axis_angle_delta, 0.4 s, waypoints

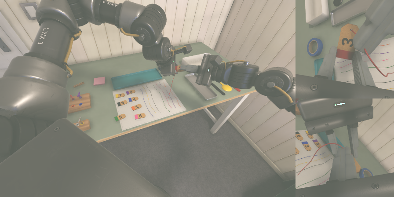R 582 162 280, 7 97 -24, 67 13 73, 0. L 605 206 247, 70 -12 -71, -69 -39 -61, 29. Camera 116 43 587, 56 36 -74, 54 -84 0

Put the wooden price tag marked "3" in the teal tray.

right position: 2.1 -0.2 -1.2; rotation: -0.20 0.54 -0.82 0.1; gripper: 0.0
left position: 0.0 0.0 0.0; gripper: 0.1
